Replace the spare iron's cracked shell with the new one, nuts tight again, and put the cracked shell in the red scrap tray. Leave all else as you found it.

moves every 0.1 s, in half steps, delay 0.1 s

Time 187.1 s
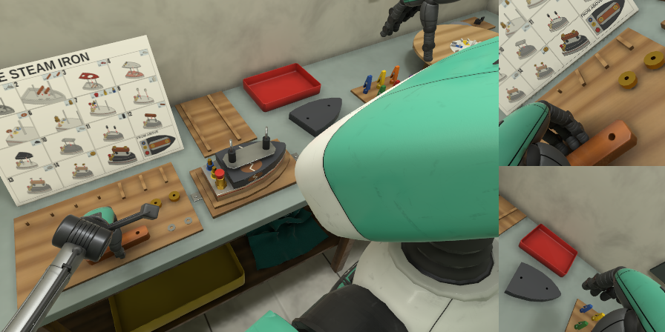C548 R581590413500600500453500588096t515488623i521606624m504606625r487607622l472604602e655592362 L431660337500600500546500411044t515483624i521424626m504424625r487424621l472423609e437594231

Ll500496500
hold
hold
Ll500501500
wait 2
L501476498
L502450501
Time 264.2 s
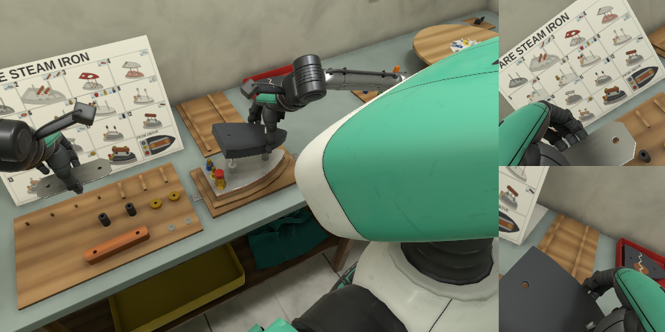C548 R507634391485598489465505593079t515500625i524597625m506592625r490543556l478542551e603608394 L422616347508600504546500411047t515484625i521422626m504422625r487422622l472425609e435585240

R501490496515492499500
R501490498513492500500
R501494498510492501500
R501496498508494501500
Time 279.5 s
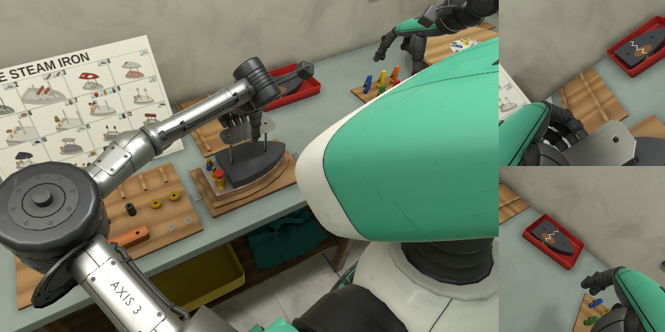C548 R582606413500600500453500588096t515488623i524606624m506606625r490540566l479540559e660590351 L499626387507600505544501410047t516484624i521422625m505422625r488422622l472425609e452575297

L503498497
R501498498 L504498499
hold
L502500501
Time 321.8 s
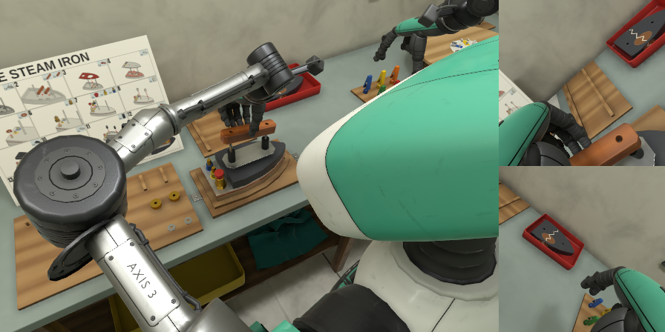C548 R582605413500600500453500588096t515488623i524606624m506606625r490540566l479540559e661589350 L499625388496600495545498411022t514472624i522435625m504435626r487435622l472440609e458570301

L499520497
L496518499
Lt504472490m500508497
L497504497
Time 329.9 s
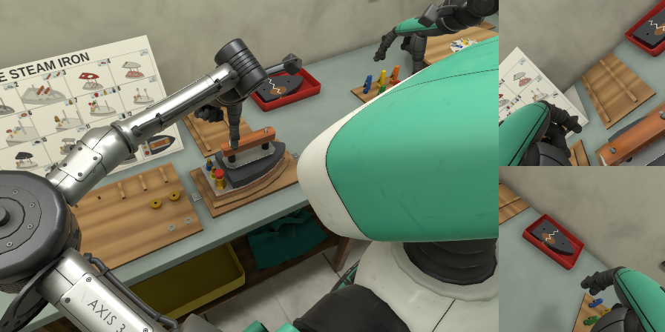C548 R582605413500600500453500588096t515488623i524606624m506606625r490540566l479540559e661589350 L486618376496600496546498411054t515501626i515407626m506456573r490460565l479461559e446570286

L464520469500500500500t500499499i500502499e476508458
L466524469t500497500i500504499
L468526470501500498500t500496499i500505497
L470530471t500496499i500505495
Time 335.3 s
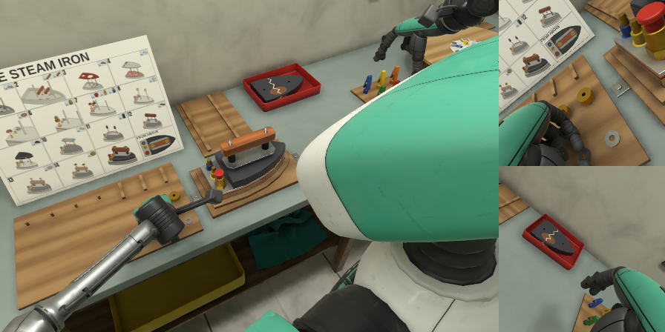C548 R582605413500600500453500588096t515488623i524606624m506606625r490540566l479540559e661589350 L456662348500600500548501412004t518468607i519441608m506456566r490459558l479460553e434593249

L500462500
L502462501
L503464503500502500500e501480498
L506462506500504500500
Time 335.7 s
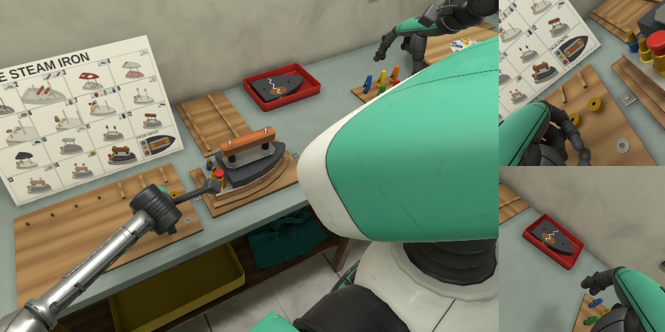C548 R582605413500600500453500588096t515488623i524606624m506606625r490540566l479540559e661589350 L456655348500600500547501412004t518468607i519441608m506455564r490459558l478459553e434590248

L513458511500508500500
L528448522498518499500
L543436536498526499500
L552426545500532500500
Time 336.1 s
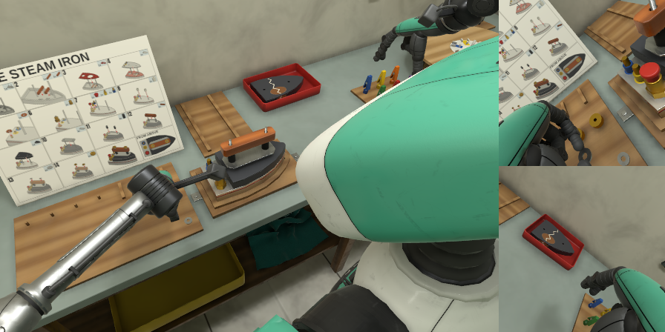C548 R582605413500600500453499588096t515488623i524606624m506606625r490540566l479540559e660590350 L461645352500600500537500407004t518468607i519441608m506455564r490459558l478459553e434585252

L557424549500536500500e506466544
L558424552501536498500e509462548
L558424552501536498500
L562428553500538500500
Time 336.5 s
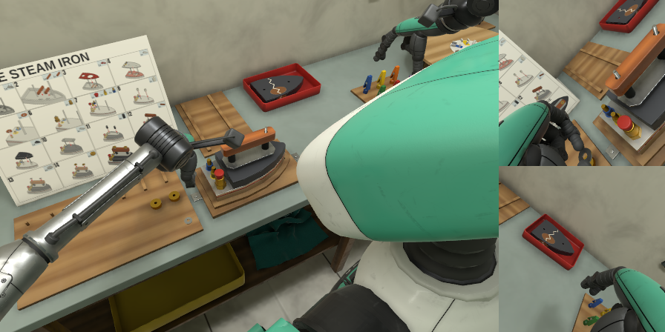C548 R582605413500600500453500588096t515488623i524606624m506606625r490540566l479540559e661589350 L473629363500600500512500401004t518468607i519441608m506455564r490459558l478459553e436578262

L567438557500538500500
L573456563501538498500e523480574
L578476567501538498500
L580490568502536501500
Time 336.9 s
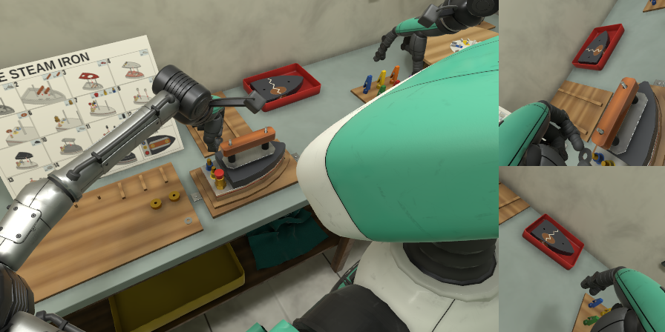C548 R582605413500600500453500588096t515488623i524606624m506606625r490540566l479540559e661589350 L488620375500600499484499401004t518468607i519441608m506455564r490459558l478459553e441574278

L581498570502536501500
L578502567501534498500
L573506563501532498500e546512575
L554520546503524499500
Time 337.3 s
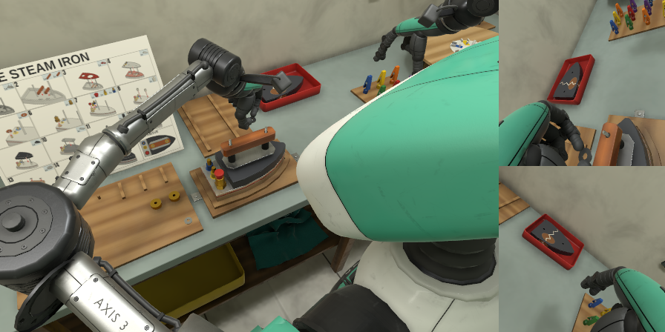C548 R582605413500600500453500588096t515488623i524606624m506606625r490540566l479540559e661589350 L504620389500600499461499408004t518468607i519441608m506455564r490459558l478459553e450577295

L533532528503514499500
L511542510
L501542503502502501500
L498528499
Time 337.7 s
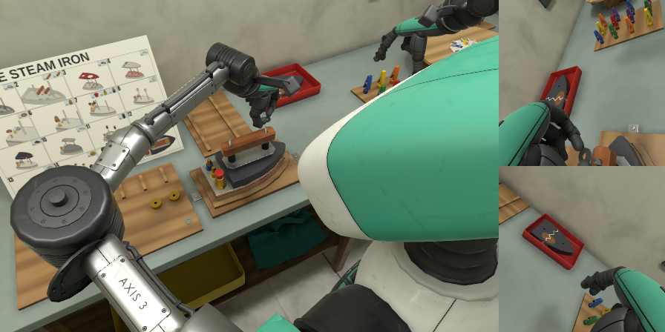C548 R582605413500600500453500588096t515488623i524606624m506606625r490540566l479540559e661589350 L509628393500600500454500411004t518468607i519441608m506455564r490459558l478459553e452581300

hold
hold
hold
L497506501
L497512503
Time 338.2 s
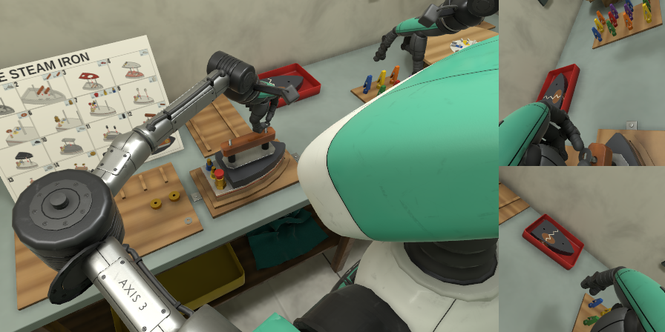C548 R582605413500600500453500588096t515488623i524606624m506606625r490540566l479540559e661589350 L509628393500600500454500411004t518468607i519441608m506455564r490459558l478459553e452582300

L499510502
L503504499
L501502498
L500504500
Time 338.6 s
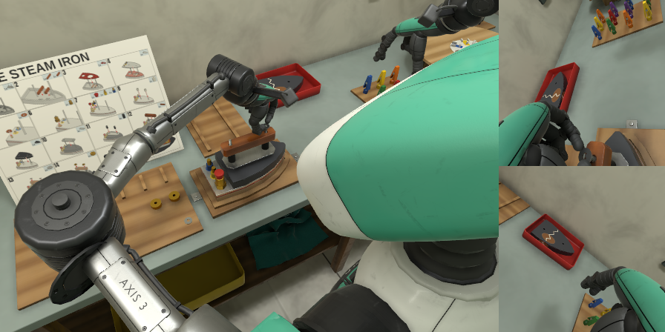C548 R582605413500600500453500588096t515488623i524606624m506606625r490540566l479540559e661589350 L509630393500600500454500411004t518468607i519441608m506455564r490459558l478459553e452582300

L499504502
L499504502
L499504502
L501504498
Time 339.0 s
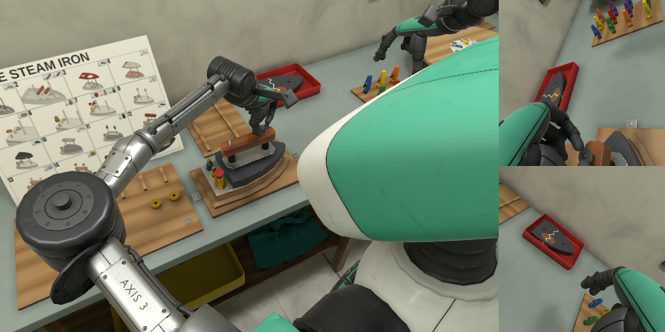C548 R582605413500600500453500588096t515488623i524606624m506606625r490540566l479540559e661589350 L508631394500600500454500411004t518468607i519441608m506455564r490459558l478459553e452583300

L501504498
hold
Lt499497498r500499499
hold
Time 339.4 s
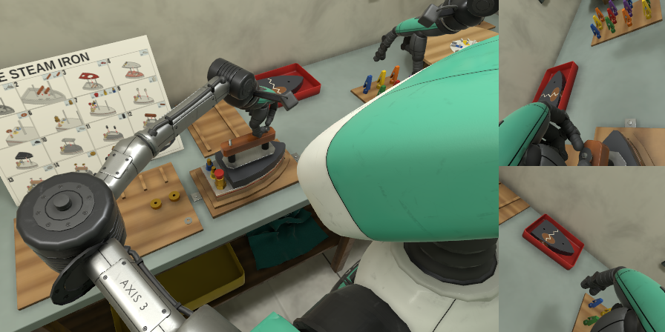C548 R582605413500600500453500588096t515488623i524606624m506606625r490540566l479540559e661589350 L509632394500600500454500411004t518468607i519441608m506455564r490459558l478459553e452583300

hold
L500500500
L498504499
L498508499
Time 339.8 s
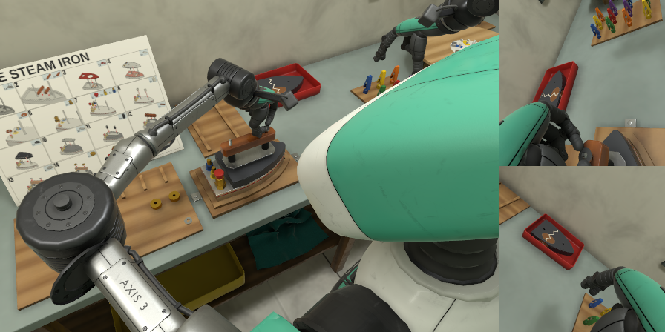C548 R582605413500600500453500588096t515488623i524606624m506606625r490540566l479540559e661589350 L509632394500600500454500411004t518467607i519441608m506455564r490458557l478459552e452583300

L500510500
L500510500
L500508500
hold
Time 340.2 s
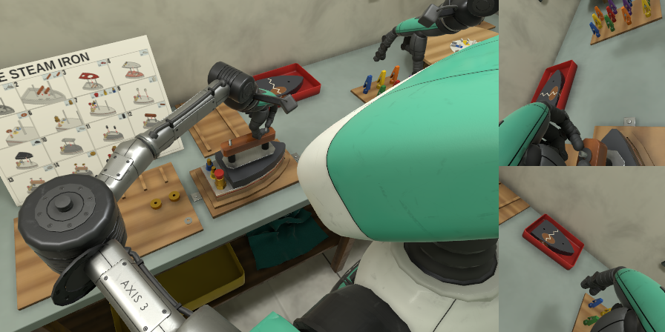C548 R582605413500600500453500588096t515488623i524606624m506606625r490540566l479540559e661589350 L508634394500600501454501411004t518467607i519441608m506455564r490458557l478459552e452584300

hold
Lt499498499i500503499
Lt500500501i500501500
Lt500501500i500499500
L498506499t500502500i500498500
Lt500503500i500497500
Lt500504501i500496501
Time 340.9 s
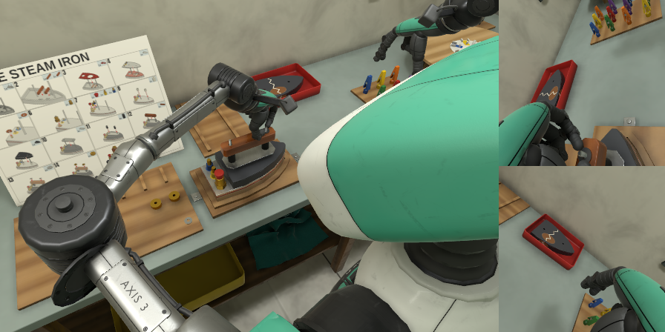C548 R582605413500600500453500588096t515488623i524606624m506606625r490540566l479540559e661589350 L508634394500600501454501411006t518469606i519440607m506455564r490458557l478459552e452584300

Lt499511501i498488501m500501504r500501502l500501502
Lt499514501i498485500m500500506r500501504l501502503
L501504498t499513501i498486500m500500506l501501505
Lt499509500i498490500m500500506
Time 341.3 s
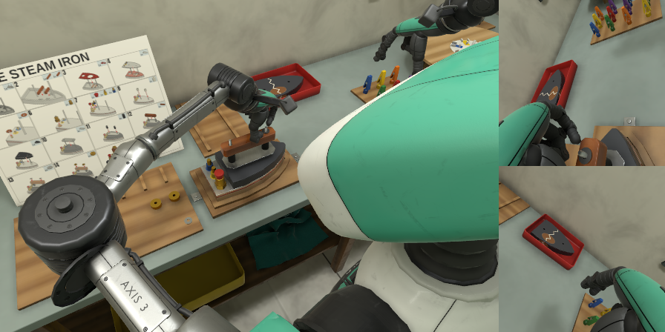C548 R582605413500600500453500588096t515488623i524606624m506606625r490540566l479540559e661589350 L508634394500600501454501411026t516481606i517425607m506456570r490459561l479461556e452584300

Li499499500r500500502l500500503
Lt501504500i500504501r500500502
Lt502502500r500500502l500500502
Li500504500m500500501r500500502
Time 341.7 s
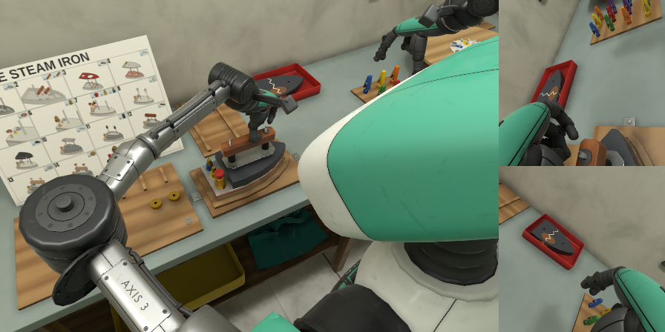C548 R582605413500600500453500588096t515488623i524606624m506606625r490540566l479540559e661589350 L509634394500600501454500411026t516483606i516427608m506456574r490459563l478461558e452584300

Lt502500500r500500502
L500504500t502500500
L501486498t502499500r500501501
L501460498t502499500r500501501e503478499
L494434494500496500500t499497500e501464492
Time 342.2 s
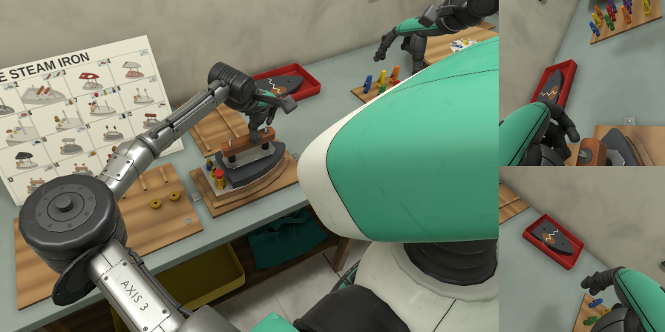C548 R582606413500600500453500588096t515488623i524606624m506606625r490540566l479540559e661589350 L508632393500600500454500411025t518482606i517428608m506456574r490459565l478461559e452583300

L486424487500492500500t498499500e497460484
L464442464500482500500i500501500
L440472441500472500500t499498499i501503499m500500498r500500498l501500499
L423494429500464500500t500497500i500501500m500501500r500500501l501500500
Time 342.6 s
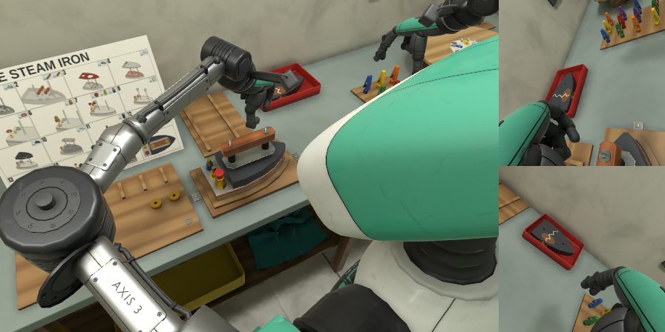C548 R582605413500600500453500588096t515488623i524606624m506606625r490540566l479540559e661589350 L503620389500600500463500407023t517480606i517429608m506456574r490460566l478461559e448576292

L418500425498462499500t499499500i500501500r500499500e457484411
L420506424498460499500t500499501i500499501m500500501r500500501
L424514427498460499500t500499500i500501500
L430536433498460499500t500497499i500503499m500500498r500500498l500500499
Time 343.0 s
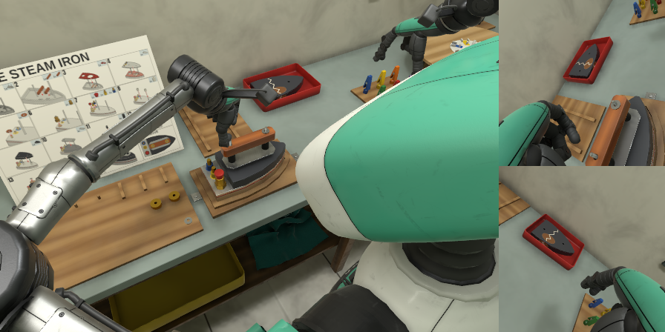C548 R582605413500600500453500588096t515488623i524606624m506606625r490540566l479540559e661589350 L485621372500600501493501400020t517478607i517430608m506457574r490460566l479461559e439575273

L438560441497458501500t500499500i500501500m499500500r500500501l500501500
L446578448497460501500t500498500i500502500m500500499r500500499l500500499e485520451
L452584456500462500500i500499501m500500501r500500501l500500501e488524460
L456588457500462500500e490528467
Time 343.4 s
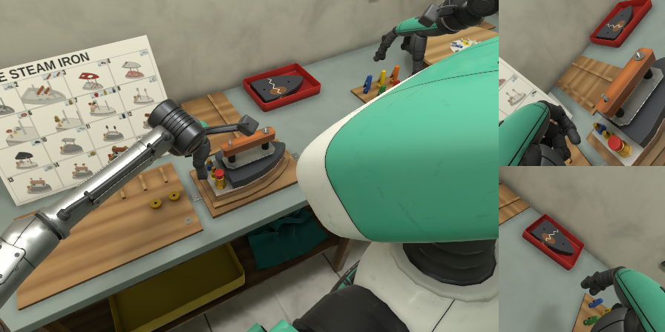C548 R582605413500600500453500588096t515488623i524606624m506606625r490540566l479540559e661589350 L473635361500600500521500402016t516476606i517432608m506457573r490460565l479461559e436579262

L456590457499462502500
L460582463499466502500
L470580471498474499500
L482568483500484500500
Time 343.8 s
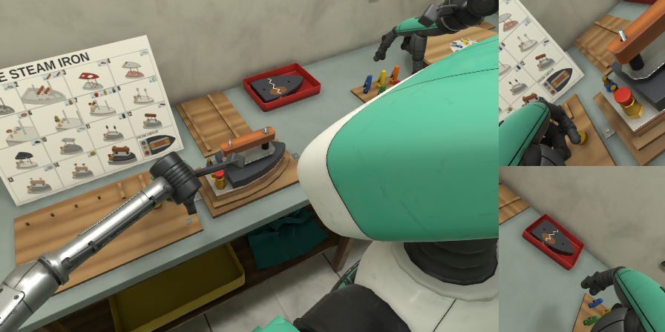C548 R582605413500600500453500588096t515488623i524606624m506606625r490540566l479540559e661589350 L466651354500600500542500409016t517475606i517431608m506457574r490460566l479461560e434587257

L492556493
L499534497
hold
hold
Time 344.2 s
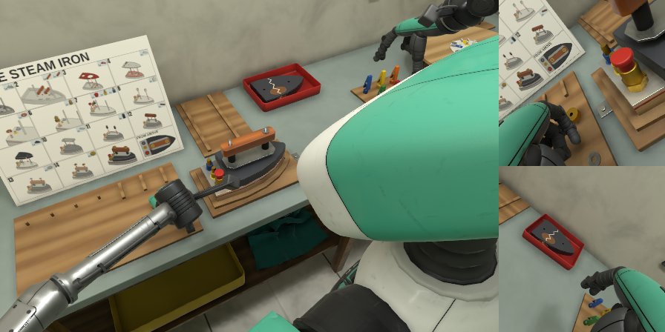C548 R582605413500600500453500588096t515488623i524606624m506606625r490540566l479540559e661589350 L464660352500600500547500411016t517475606i517431608m506457574r490460566l479461560e434590258

hold
L502512501
L502524501497500501500e500502513
L502526501
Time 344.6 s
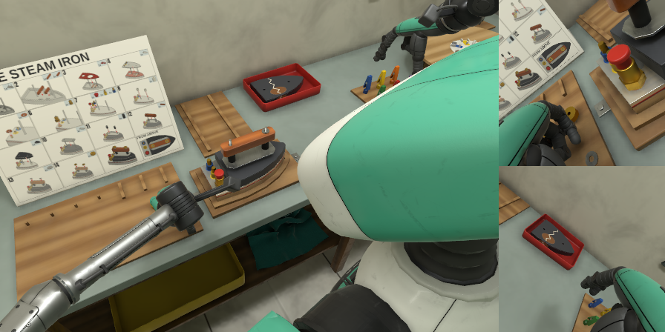C548 R582606413500600500453500588096t515488623i524606624m506606625r490540566l479540559e661589350 L464664352500600499546499411016t517475606i517431608m506457574r490460566l479461560e434591259

L500518500
L500510500
hold
hold
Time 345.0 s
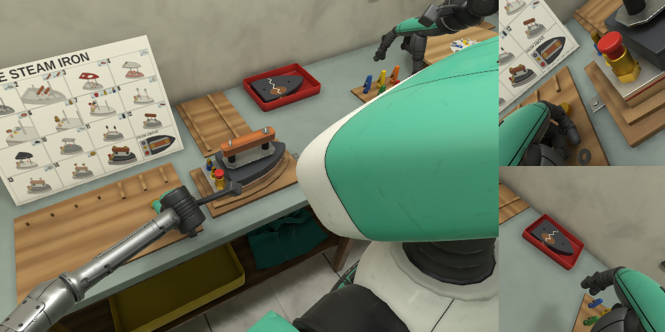C548 R582605413500600500453499588096t515488623i524606624m506606625r490540566l479540559e661589350 L464665352500600500546500411016t517475606i517431607m506457574r490460566l479461560e434591260

Lt501498500i500503500
Lt501495500i500505500
hold
Li500505500
Lt500498500i500504500
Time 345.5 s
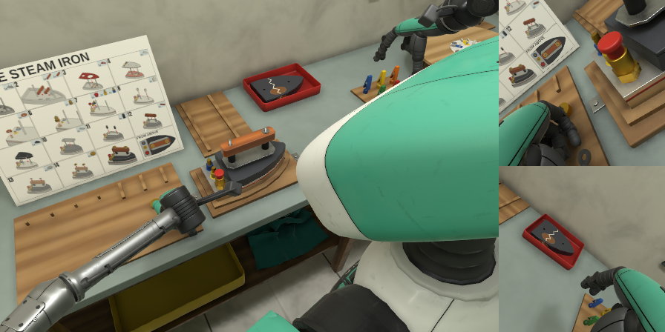C548 R582605413500600500453500588096t515488623i524606624m506606625r490540566l479540559e661589350 L464665352500600500547500411010t518471606i517435607m506457574r490460566l479461560e434591260

Li501504500
Lt500498500i500504500
Lt500497500i500504501
Lt500497500i500504501
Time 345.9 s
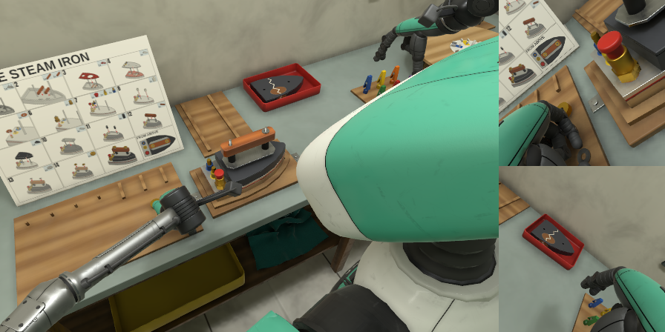C548 R582605413500600500453500588096t515488623i524606624m506606625r490540566l479540559e661589350 L464665352500600499547500411006t517469606i518439607m506457574r490460566l479461560e434591260

Lt500497500i500504500
Li500503500
Lt500499499i500502499m500500499r500500499l500500499
Lt501498498i501504498m500500497r500500497l500500497
Ll501500497
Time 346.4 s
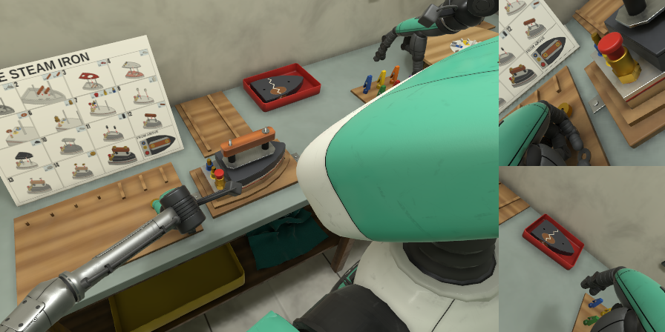C548 R582605413500600500453500588096t515488623i524606624m506606625r490540566l479540559e661589350 L464665352500600499547500411004t518467606i518440608m506457573r490460565l478461559e434591260

Lt500496498i501505498m500500497r500500497
Lm500500497r500500497l501499498
Lm500500497l500500498
L501500498m500500497r500500497l500500498
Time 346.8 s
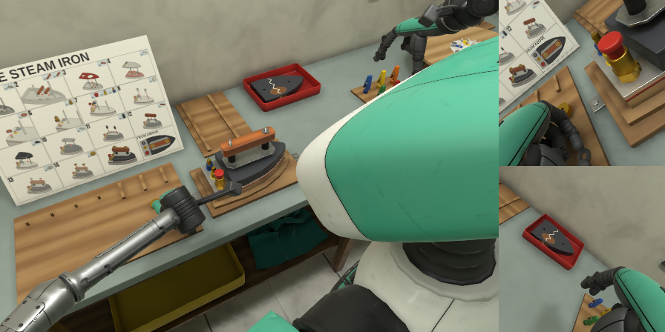C548 R582605413500600500453500588096t515488623i524606624m506606625r490540566l479540559e661589350 L464665352500600500547500412004t518467606i518440608m506457569r490460562l479460556e434591260

L501488498m500500497r500500497l500500498
L501472498
L500460500m500499498r500499498l500499498
L500460500t500498499i500503499
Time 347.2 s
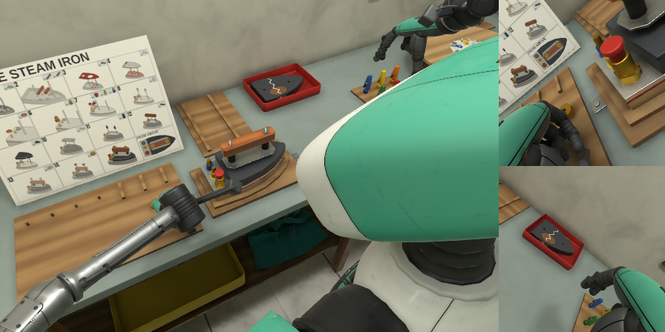C548 R582605413500600500453500588096t515488623i524606624m506606625r490540566l479540559e661589350 L464661352500600499546500411004t518467606i518440608m506456566r490460559l479460553e434590259

L501460503500502500500m500499500r500498500l500499500
L503460503500504500500m500500502r500499501l500500501e502478494
L507456509500508500500r500500502l500500502
L514450515500516500500
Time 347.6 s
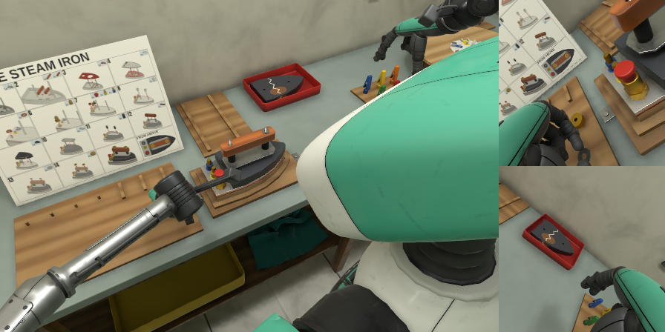C548 R582605413500600500453500588096t515488623i524606624m506606625r490540566l479540559e661589350 L465653353500600499545500411004t518467606i518440608m506456567r490458559l478459553e434586258

L526436530500532500500
L533418545500546500500
L541408554500554500500
L544408556501556498500e512462538
